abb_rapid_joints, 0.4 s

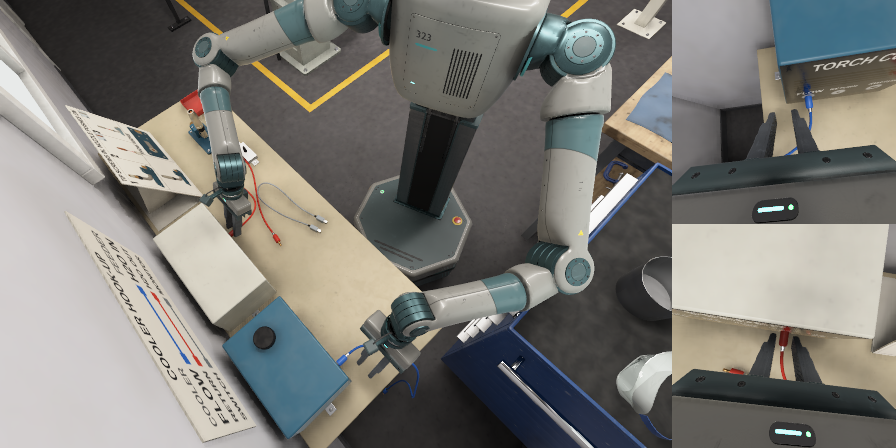R joints 45 65 -67 108 -132 69 68, 581 -450 871, 33 -12 -94, -35 -94 0, 29. L joints 54 24 -60 85 -138 74 30, 761 103 918, 44 -17 -88, -36 -93 0, 29. Torso joints 821. Base. Camera 819 123 1862, -35 -26 -90, -45 89 -7
T_ROB_R: MoveAbsJ [45.5,64.6,-67.5,107.7,-132.2,69.2,67.8], vmax, fine, tool0;
T_ROB_R: g_MoveTo 29.3;
T_ROB_L: MoveAbsJ [54.2,23.7,-59.9,85.1,-137.6,74.3,29.9], vmax, fine, tool0;
T_ROB_L: g_MoveTo 28.6;
Set_torso [821.3];
Set_base [0.0,0.0,0.0];

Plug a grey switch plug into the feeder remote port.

T_ROB_R: MoveAbsJ [45.8,67.5,-67.4,115.5,-131.6,71.1,65.9], vmax, fine, tool0;
T_ROB_L: MoveAbsJ [52.9,26.0,-59.5,89.4,-131.7,69.4,21.1], vmax, fine, tool0;
Set_base [0.1,0.0,0.0];
